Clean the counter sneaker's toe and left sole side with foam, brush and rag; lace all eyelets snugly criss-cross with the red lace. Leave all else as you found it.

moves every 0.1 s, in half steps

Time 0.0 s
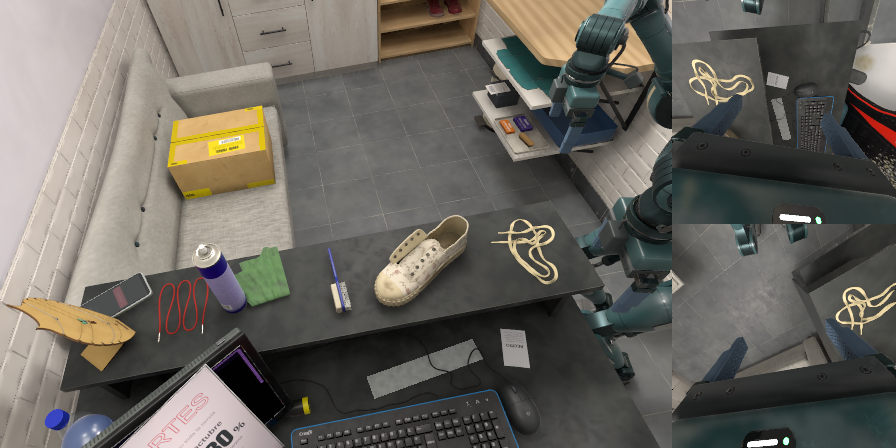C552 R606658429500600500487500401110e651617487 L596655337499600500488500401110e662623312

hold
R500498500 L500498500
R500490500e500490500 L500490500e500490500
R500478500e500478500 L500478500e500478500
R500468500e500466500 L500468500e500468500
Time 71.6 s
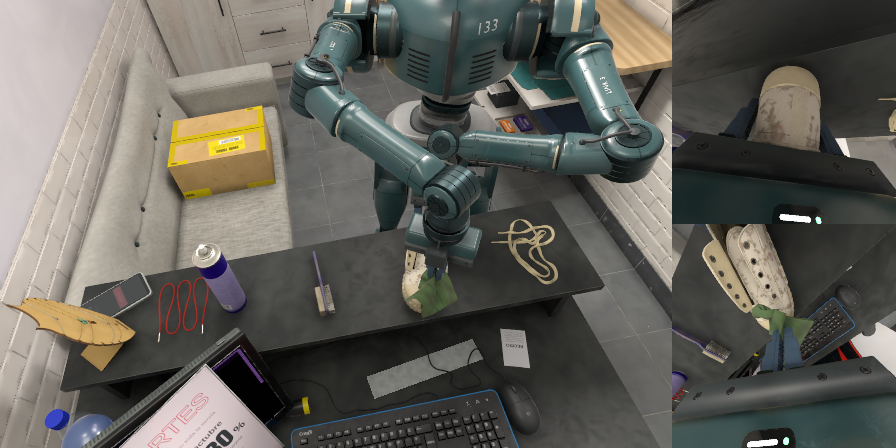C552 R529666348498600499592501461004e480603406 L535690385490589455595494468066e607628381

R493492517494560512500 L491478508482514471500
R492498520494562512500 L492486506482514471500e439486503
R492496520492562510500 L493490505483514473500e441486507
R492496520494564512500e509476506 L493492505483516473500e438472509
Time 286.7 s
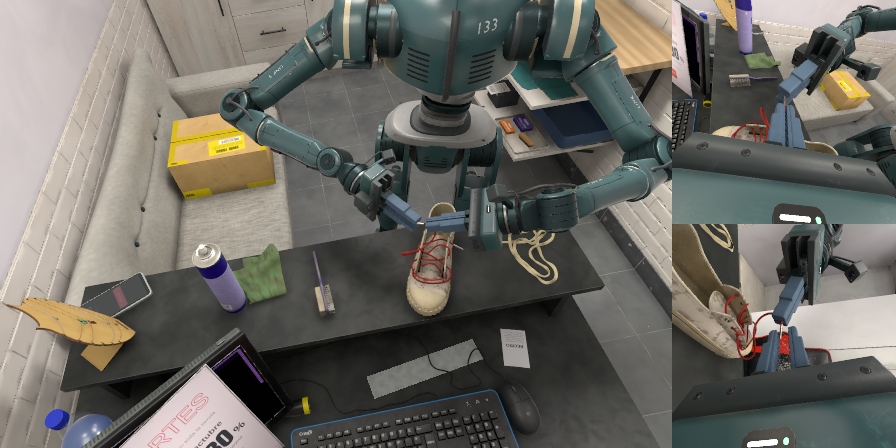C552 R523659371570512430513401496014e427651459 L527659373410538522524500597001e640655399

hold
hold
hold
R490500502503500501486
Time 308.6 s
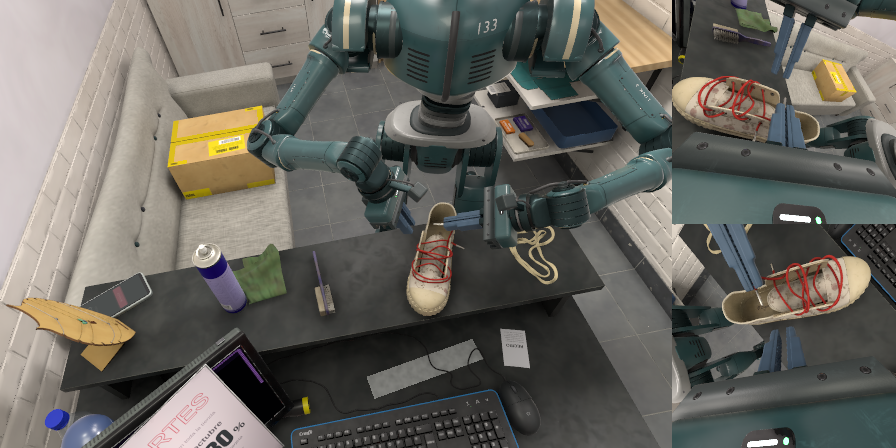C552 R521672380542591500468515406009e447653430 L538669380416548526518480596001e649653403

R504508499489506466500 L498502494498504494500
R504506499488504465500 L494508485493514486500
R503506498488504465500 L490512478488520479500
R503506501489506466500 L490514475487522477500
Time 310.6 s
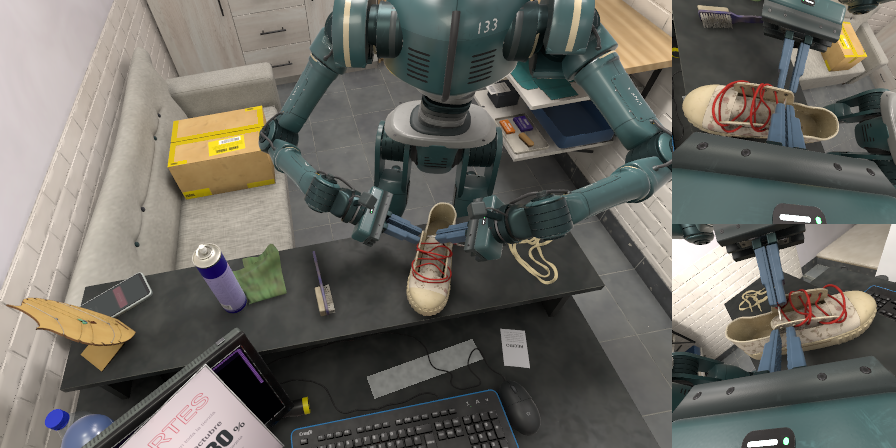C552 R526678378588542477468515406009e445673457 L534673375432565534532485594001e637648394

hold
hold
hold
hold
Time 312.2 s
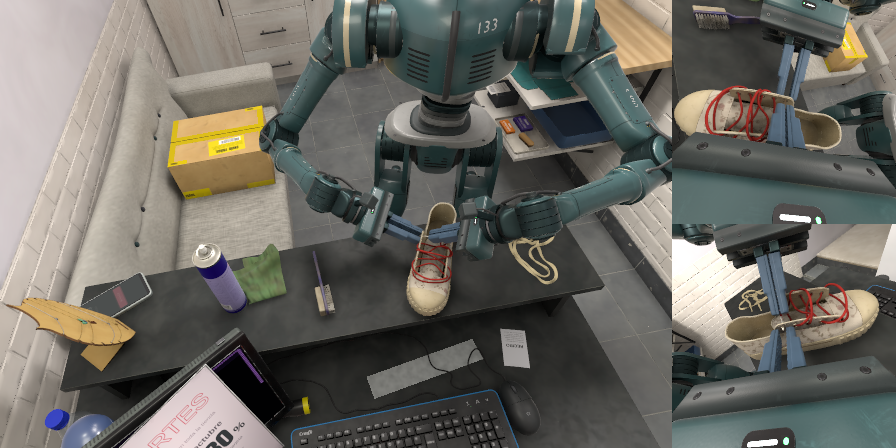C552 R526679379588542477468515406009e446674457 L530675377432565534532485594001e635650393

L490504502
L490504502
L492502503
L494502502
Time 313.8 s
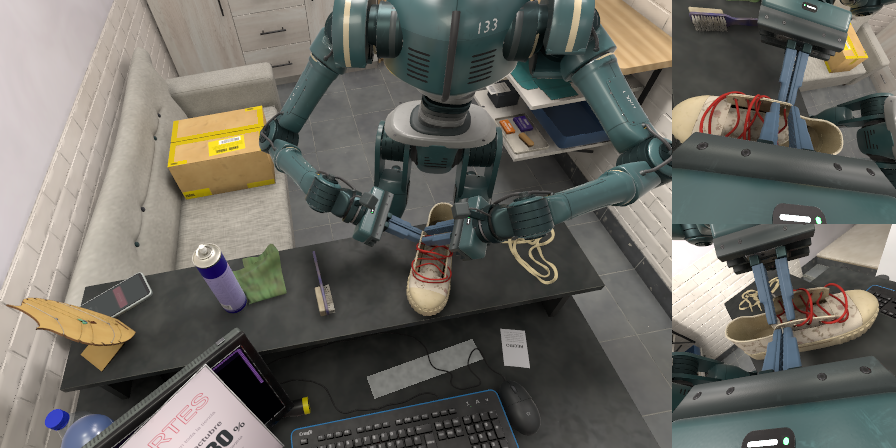C552 R526679379588542477468515406002e446674457 L528675377432565534532485594014e633650393

hold
hold
hold
hold
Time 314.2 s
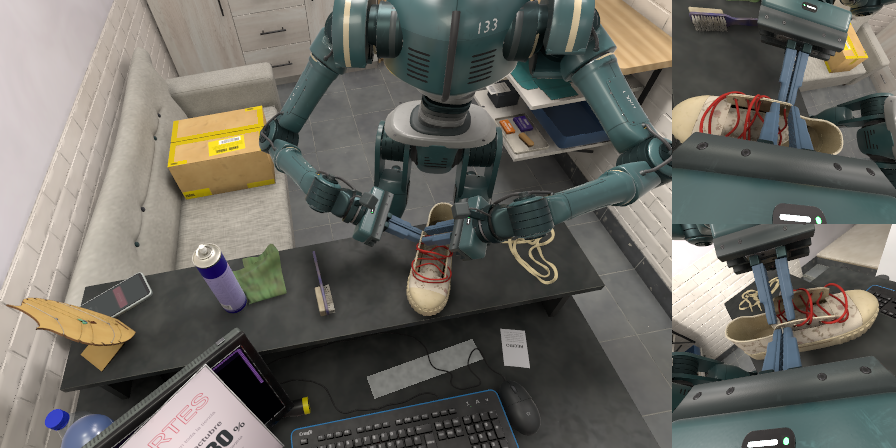C552 R526679379588542477468515406002e446674457 L528675377432565534532485594014e633650393

L499492496
L498480487
L487478477
L471488472
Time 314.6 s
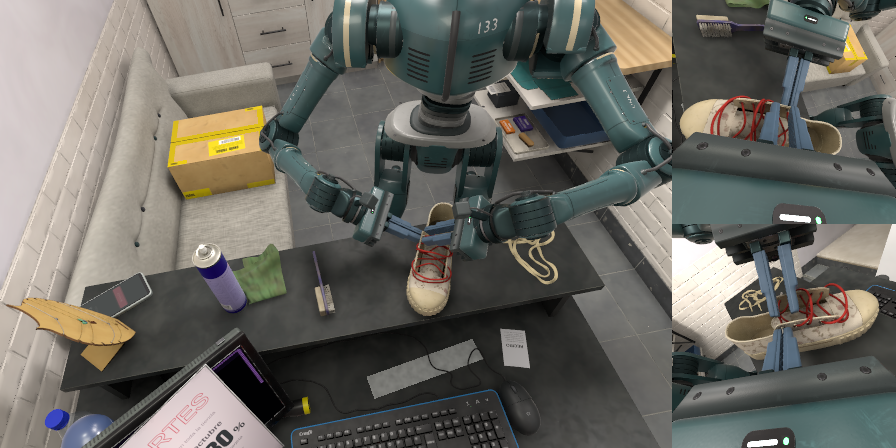C552 R526679379588542477468515406002e446674457 L528673375432565534532485594014e631649391

L466500475
L471508486
R500500500 L484510494
L494510499
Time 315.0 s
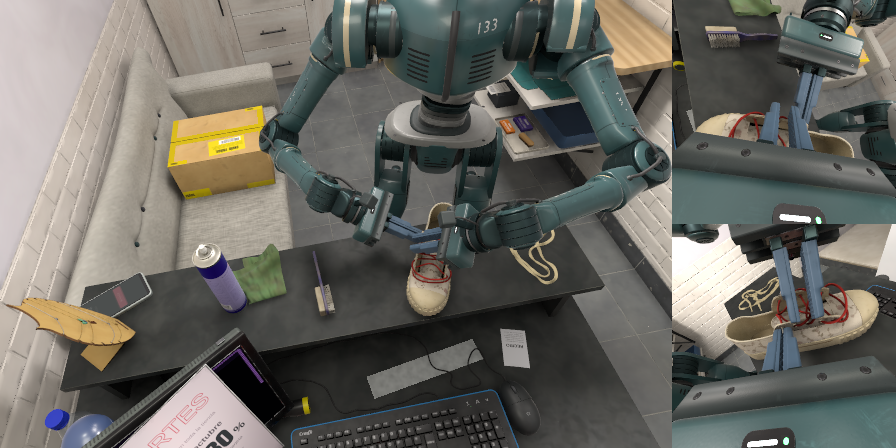C552 R526679379588542477468515406002e446674457 L521673371432565534532485593014e624649389

L500508500
L501506502
R496502501
R491504504
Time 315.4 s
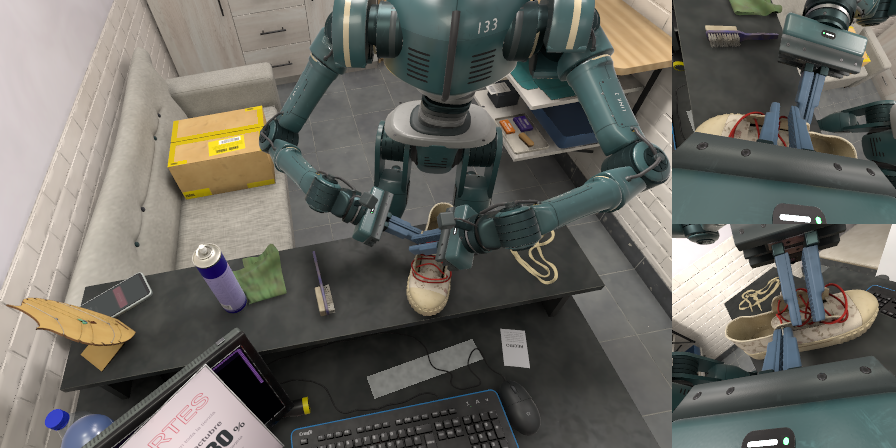C552 R526679379588542477468515406002e445674457 L521674371431565534532485594014e624649389

R486504505
R483504507
R480506506
R480508506
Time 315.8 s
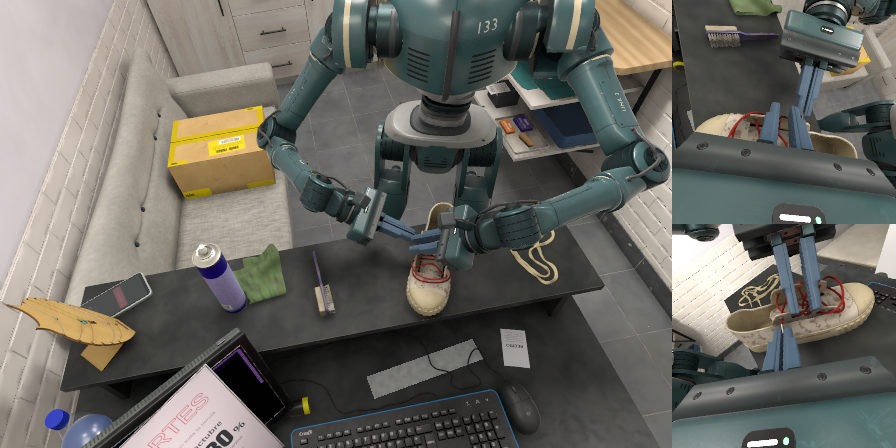C552 R523680380588542477468515406002e444673460 L521674371431565533532485594014e624649389

R485506506500500500512 L503494501499500498500
L504476499498500497500
R498500501 L523460501495498496500
L551452504488498494500
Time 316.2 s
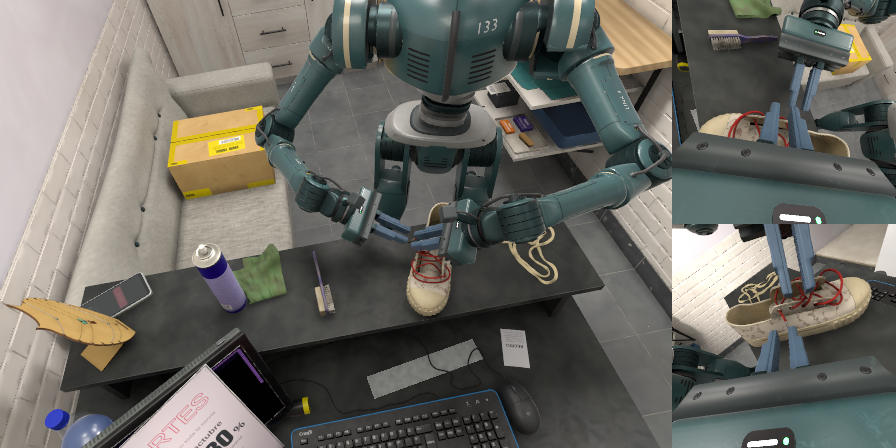C552 R520681381588542477468515406014e443673462 L523669371432567532531487594014e626646389

L577466505483498490500
L585494507480498489500
R500490500 L575516506483498490500
R497474499501500502500 L554522504487500492500
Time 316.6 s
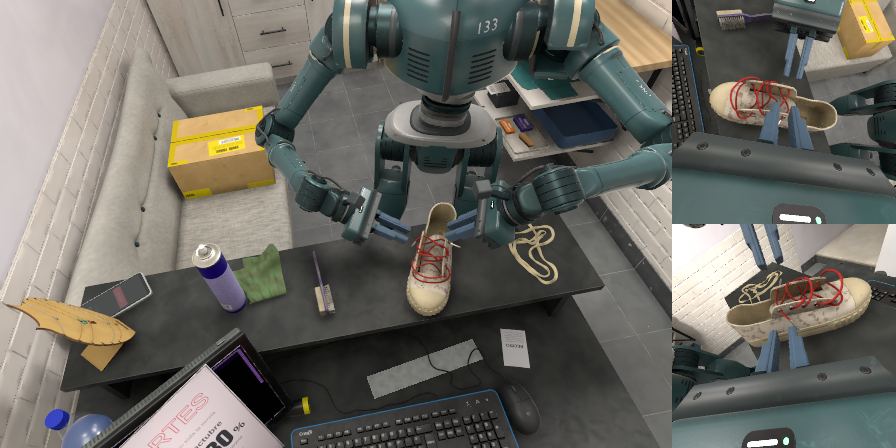C552 R520680381588542477468515406014e443673461 L540667373437575521528498596014e641642393

R502466499501500512500 L533518502492500496500
R510470498501498529500
R517476496500496542500 L503502501
R519478492499496547500
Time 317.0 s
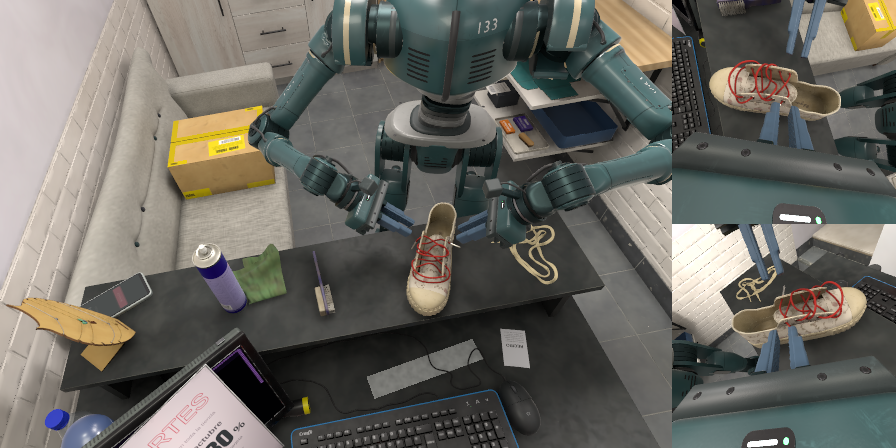C552 R522674381581555478467510406014e440666453 L544669373438577518528501596014e645642395

R517482493501498543500
R511488495501498533500
R505492497500498522500
R502496499
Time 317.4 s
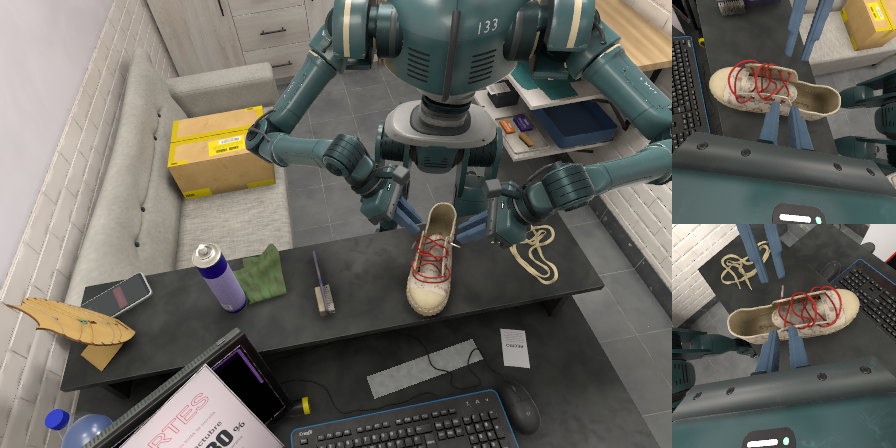C552 R525671379561576480468501405014e443660440 L544669373438577518528500596014e645642395

hold
R500500500500500500500
R500500500
hold
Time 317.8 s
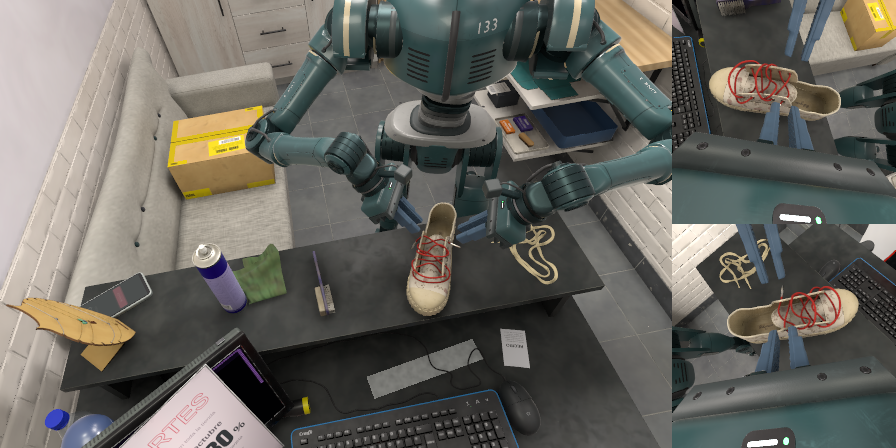C552 R525670379561577479468500405014e443660439 L544669373438577518528500596014e645642395

hold
hold
R506508498 L492508503502500499500
R512516496 L486516505
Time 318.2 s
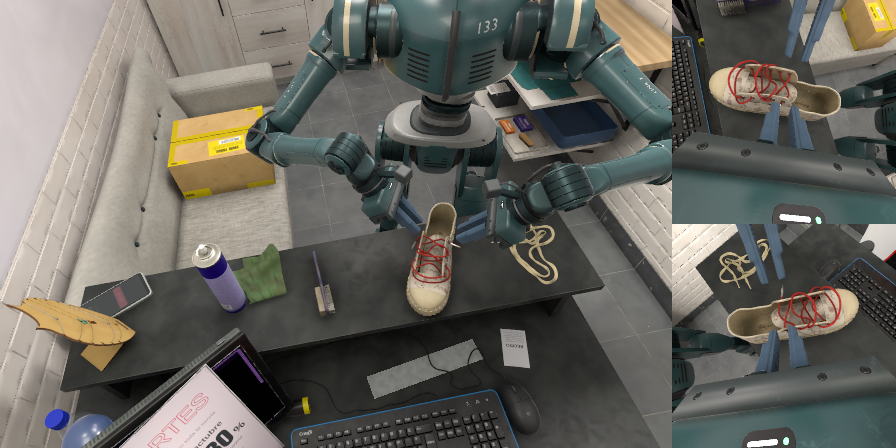C552 R525671379561577479468500405014e443660439 L543670373438577518528500596014e644642395

R515518497499498498500 L485520506
R514518495 L486518505
R514518495 L486516505
R514516495 L488516504
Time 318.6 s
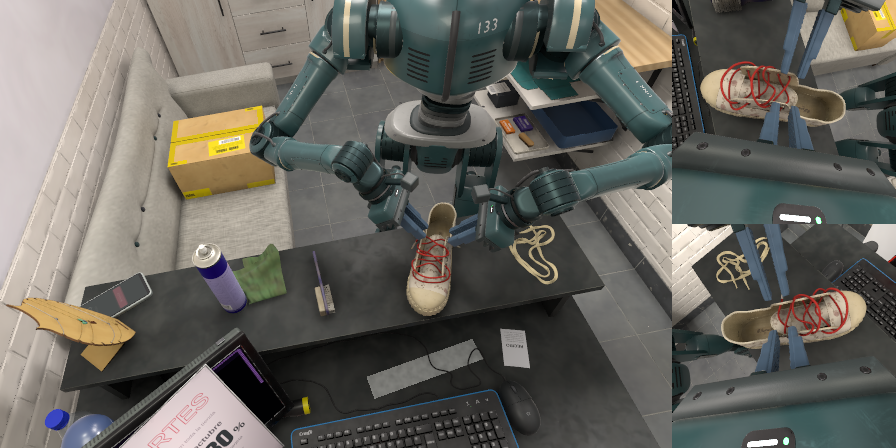C552 R528675378562576479468500405014e445662439 L540674374439577519528499596014e642644394

R514520495 L488518504
R512526496 L490516502
L493510500
hold
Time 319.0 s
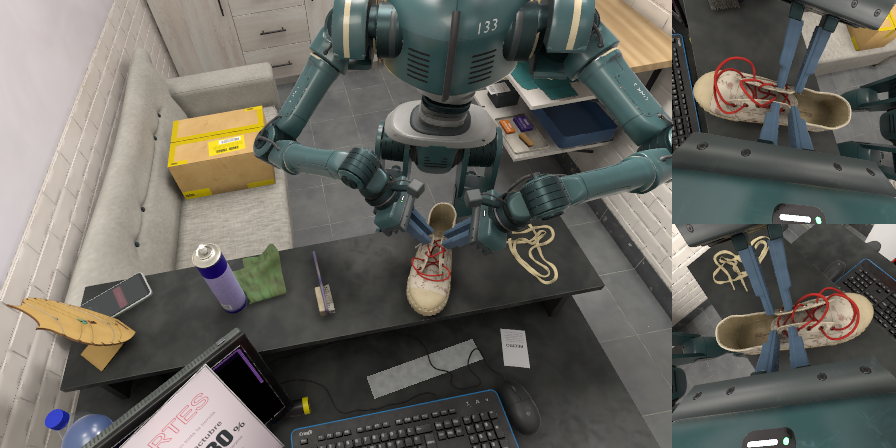C552 R531678377562576480468500405014e447663439 L538677375439577519528499596014e641645394

hold
R500500500
hold
hold
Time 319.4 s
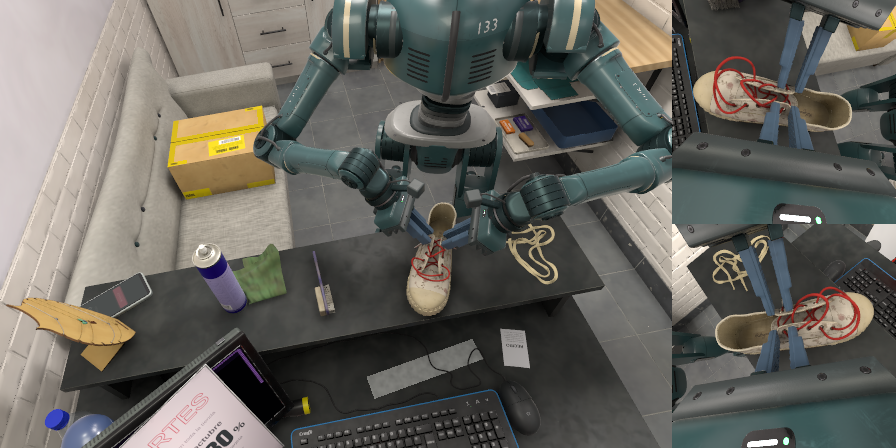C552 R531678377561576480468500405014e447663439 L538677375439577519528499596014e641645394

hold
hold
L498500501
L498502501
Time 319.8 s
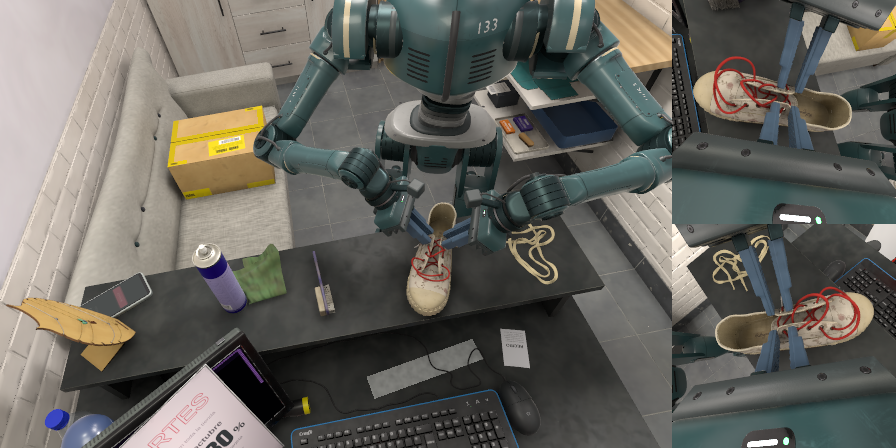C552 R531678377561576480468500405014e447663439 L538677375439577518528500596014e640645394

hold
R502500499500500500486 L498502501500500500486
hold
R500500500
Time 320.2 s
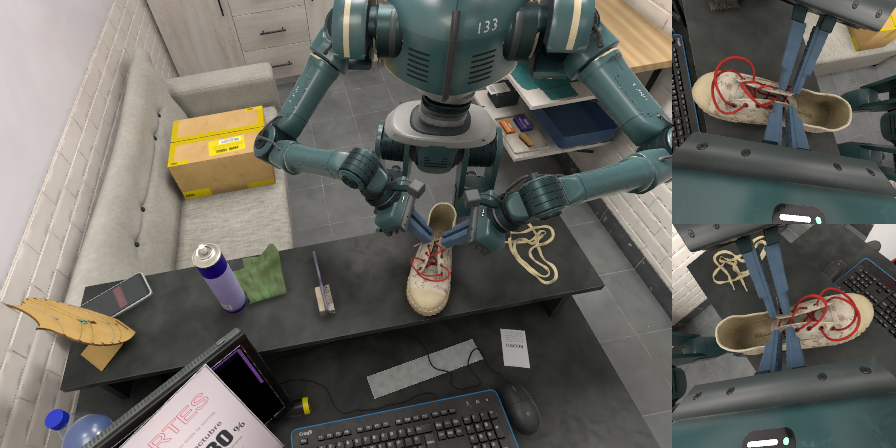C552 R531678377561576480468500405003e447663438 L537677375439577518528500596003e640646394

hold
L500502500
hold
R500502500 L497502499
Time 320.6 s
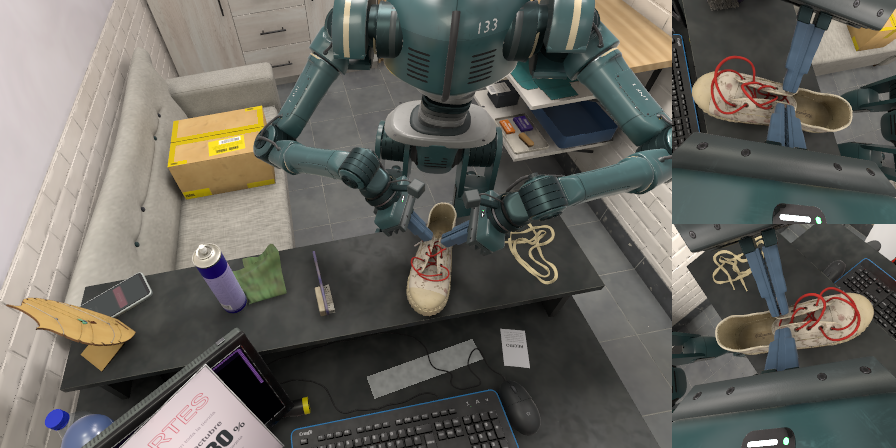C552 R531678377561576480468500405000e447663438 L537677375439577518528500596002e640646394

L497502499
L498504501
hold
L498502501
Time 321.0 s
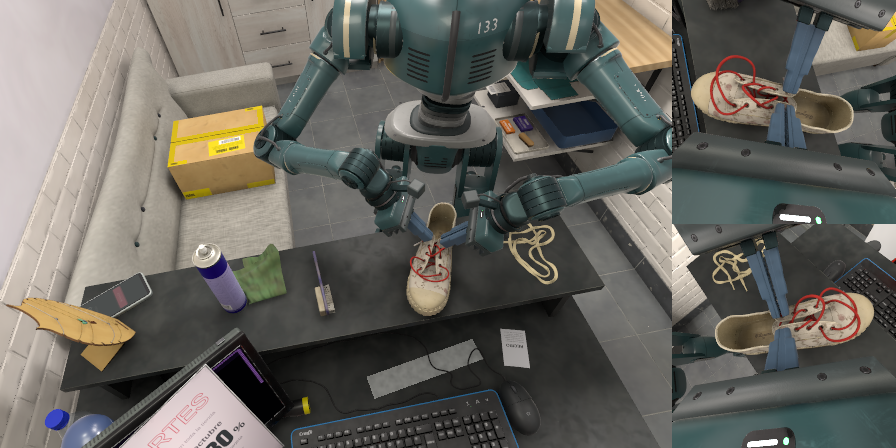C552 R531678377561576480468500405000e447663439 L537678375439577518528500596002e640646394

hold
hold
hold
hold
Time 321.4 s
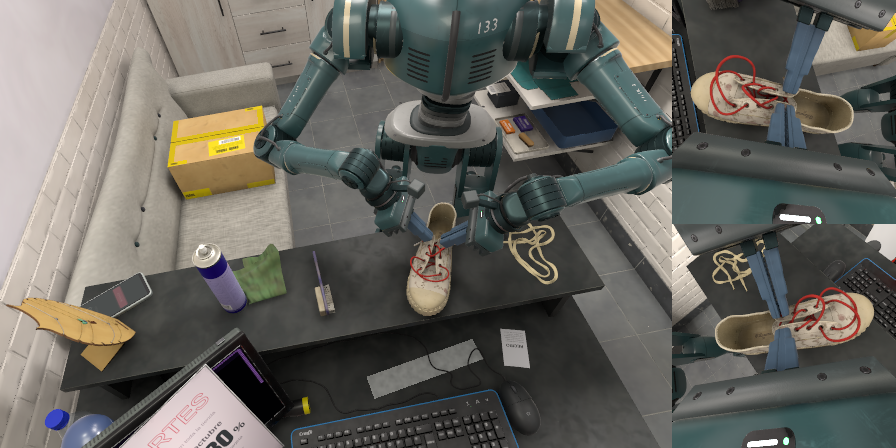C552 R531678377561576480468500405000e447663439 L537678375439577518528500596002e640646394

L498502501
hold
hold
R498498501500500500514
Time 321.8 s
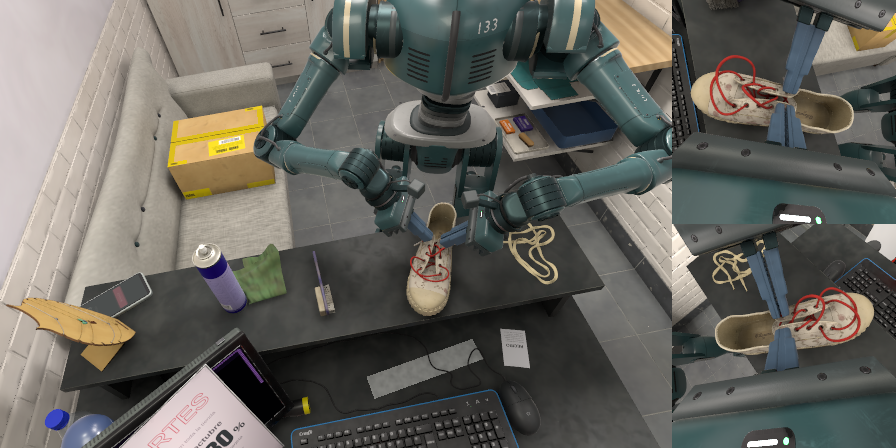C552 R531678377561576480468500405000e447663439 L537678375439577518528500596002e640646394

R498496501500500500516
R492490503
R488482504
R486480505
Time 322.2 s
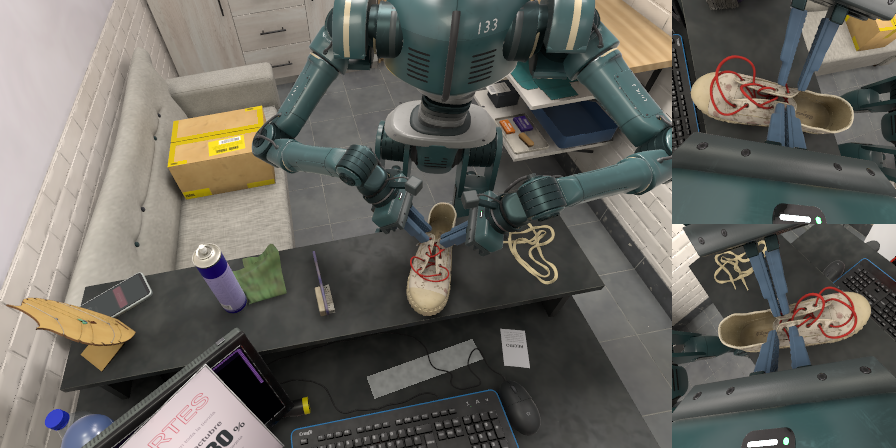C552 R529676378561576480468500405016e446662439 L537678375439577518528500596002e640646394

R488482504
R491488501
hold
hold
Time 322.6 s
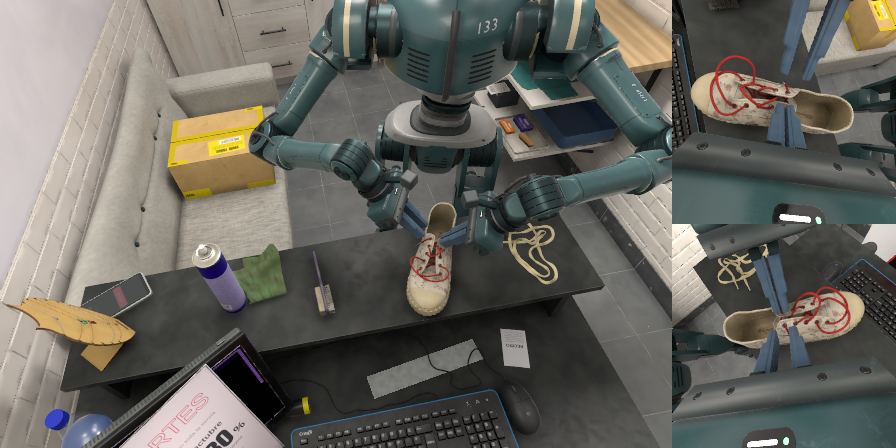C552 R527673378561576479468500405016e445661439 L537678375439577518528500596002e640646394

hold
hold
R501510497502488506497
R501518494502474513500
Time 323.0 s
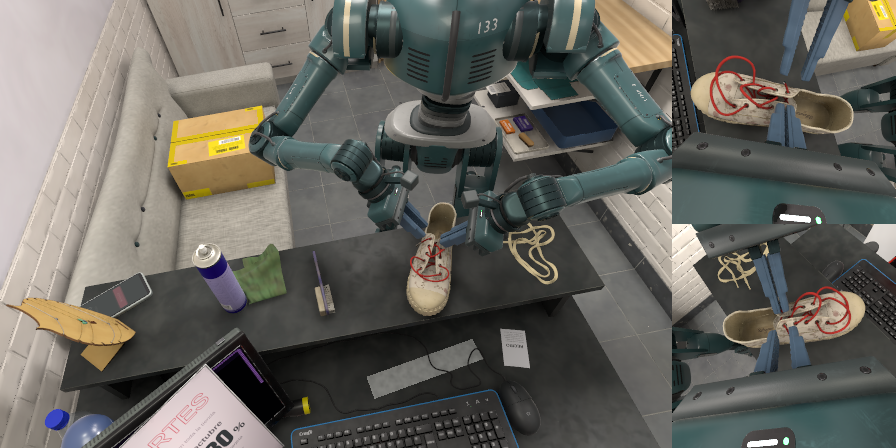C552 R527674378561577482472500404016e445661438 L537678375439577518528500596002e640646394

R502520492503470515500
R502520492502472513500
R504520495501482509500
R508520497
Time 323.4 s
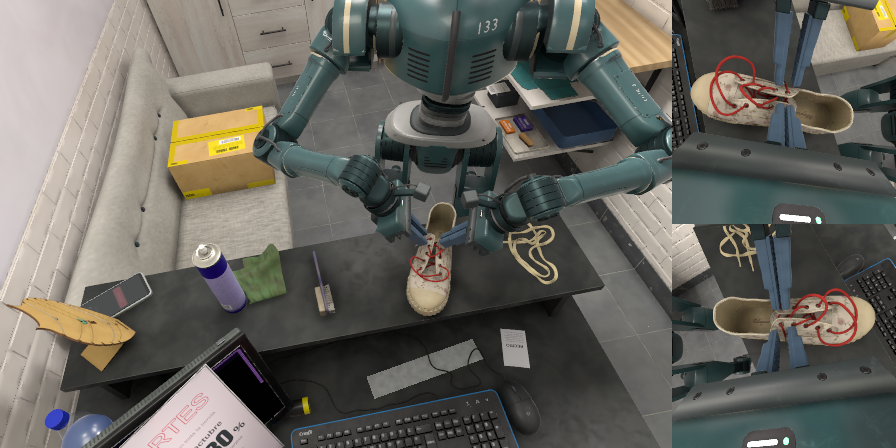C552 R528678377556583494490500401013e449658432 L537678375439577519528500596002e640646394

hold
R503504501
hold
hold
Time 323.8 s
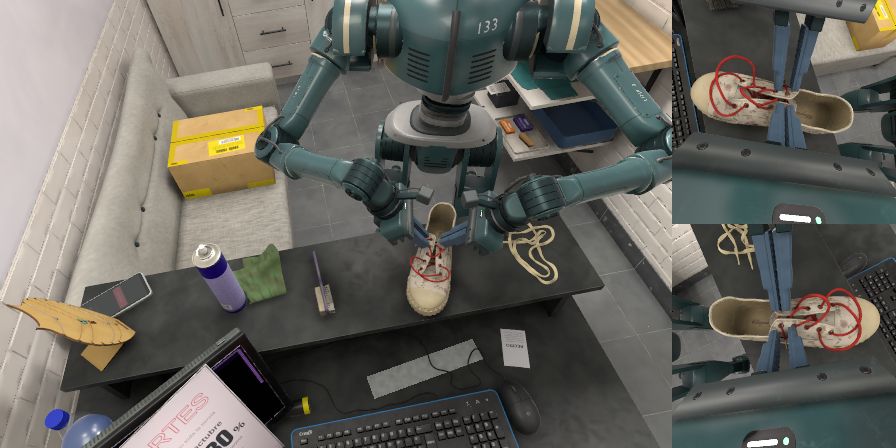C552 R529680377555583495491500400013e450659432 L537678375439577518528500596002e640646394

hold
hold
hold
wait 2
R500502500
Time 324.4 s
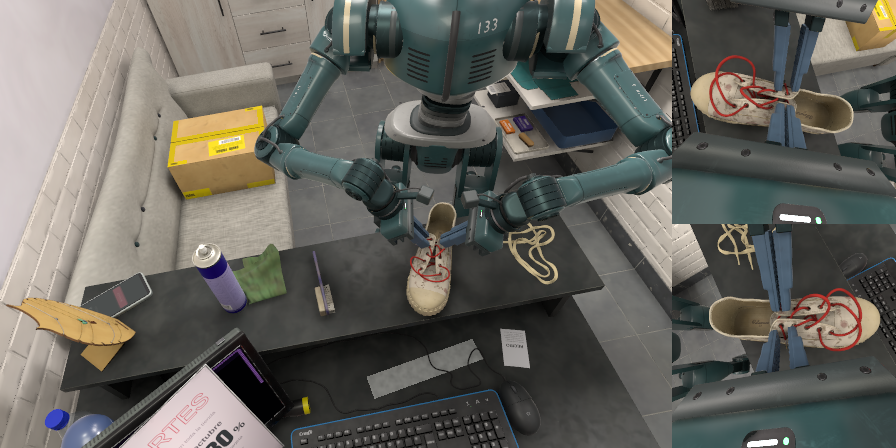C552 R529680377555583495491500400013e450659432 L537678375439577519528500596002e640646394

hold
R500500500500500500487
hold
hold
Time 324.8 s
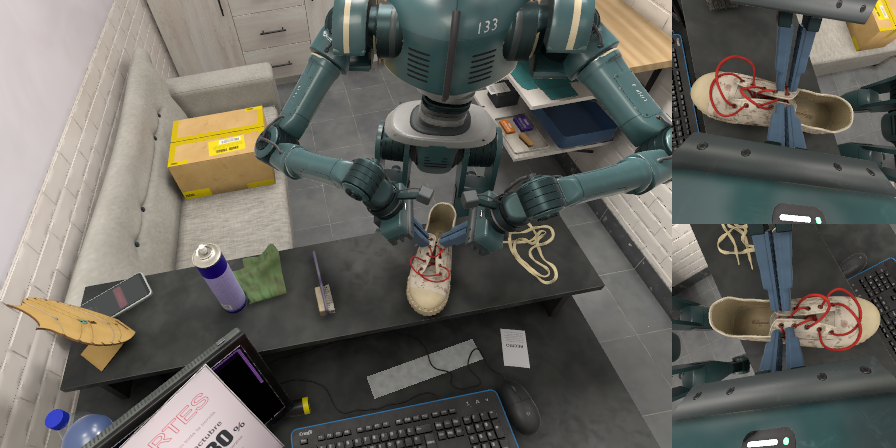C552 R529680377555583495491500400003e450659432 L537678375439577519528500596002e640646394

hold
hold
R500502500
hold
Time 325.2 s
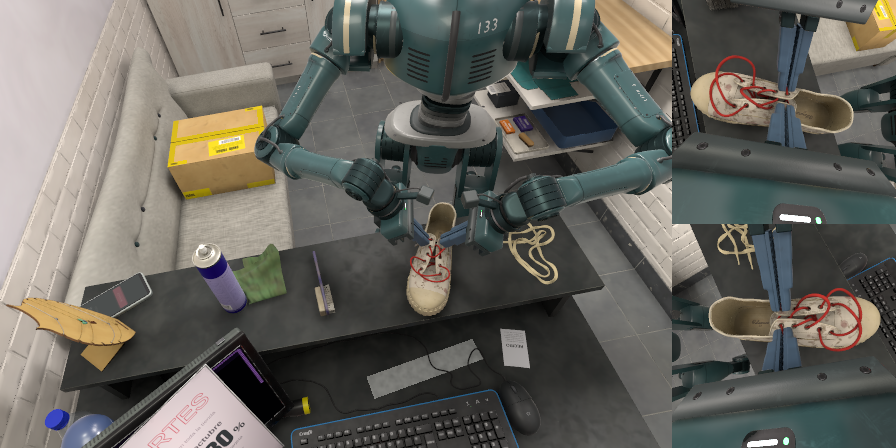C552 R529680377555583495491500400002e450659432 L537678375439577518528500596002e640646394

hold
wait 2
L499504498
hold
hold
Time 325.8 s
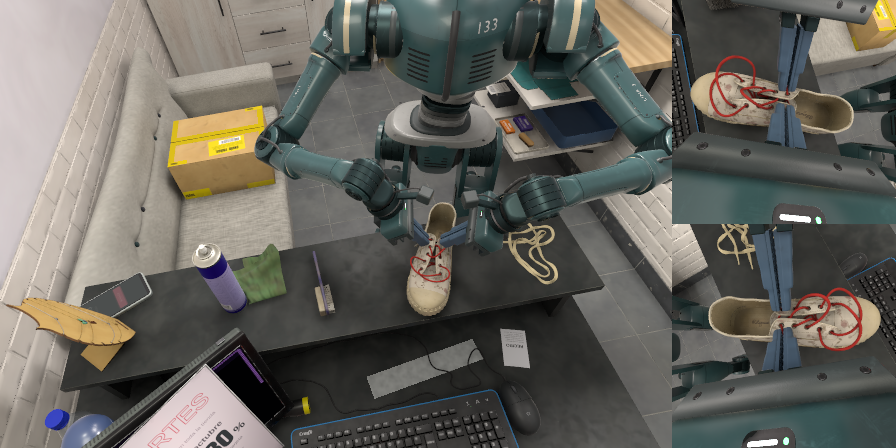C552 R529680377555583495491500400002e450659432 L537678375439577519528499596002e640646394

R488498504 L514500495
R474496508 L529498489
R466498511 L535502488
R465504512 L536508489
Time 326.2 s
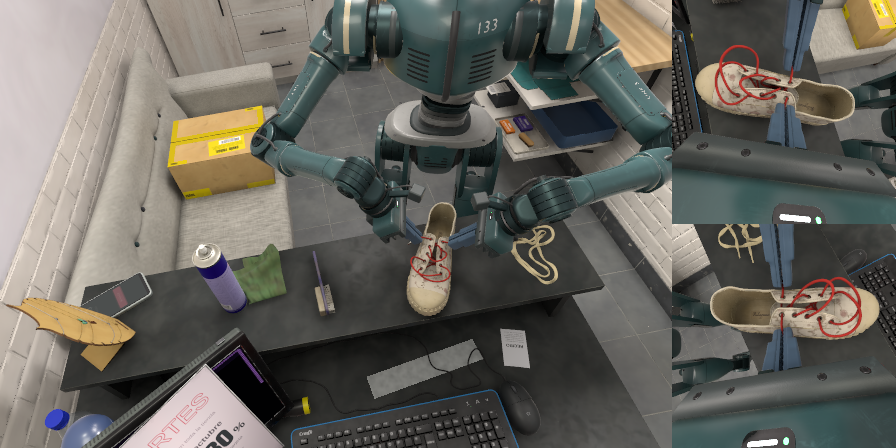C552 R525680378555583495491500400002e447659435 L541678374439577518528500596002e643645396

R466510511 L535516488
R466512511 L535520488
R471512511 L534522489
R472512509 L534520489
